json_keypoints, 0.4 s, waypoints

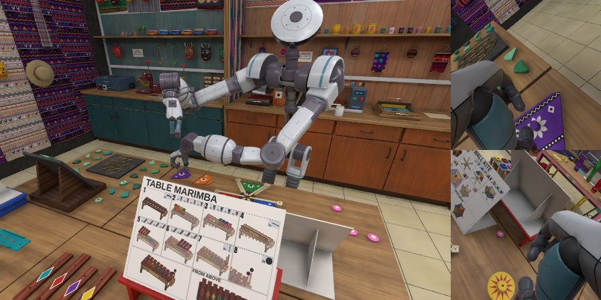R 663 -200 1157, 0 0 -100, 64 77 0, 16, tips 24 33 133, 26 83 135, 9 54 93. L 521 -407 836, 0 1 -100, -18 98 1, 15, tips 24 -33 133, 26 -83 135, 9 -54 93. Base. Camera 1234 590 1536, -68 -60 -43, -66 75 1
{"right": {"points": [662.8, -200.7, 1276.5, 651.4, -214.1, 1156.5, 674.3, -186.5, 1156.6], "thumb": [23.9, 32.6, 133.2], "index": [25.6, 83.3, 134.9], "middle": [9.0, 54.3, 92.7]}, "left": {"points": [520.9, -408.2, 955.9, 517.7, -389.8, 836.0, 524.0, -424.7, 835.7], "thumb": [24.2, -33.1, 133.3], "index": [25.5, -83.5, 135.2], "middle": [8.7, -54.4, 92.9]}, "base": [0.0, 0.0, 0.000]}

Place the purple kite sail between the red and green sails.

{"right": {"points": [662.9, -200.6, 1276.5, 651.3, -214.2, 1156.4, 674.6, -186.1, 1156.5], "thumb": [23.9, 32.5, 133.2], "index": [25.2, 83.3, 134.8], "middle": [9.0, 54.3, 92.8]}, "left": {"points": [519.0, -407.9, 924.9, 515.7, -389.4, 805.0, 522.0, -424.5, 804.7], "thumb": [24.0, -33.1, 132.8], "index": [25.5, -83.9, 135.1], "middle": [8.7, -54.3, 92.4]}}
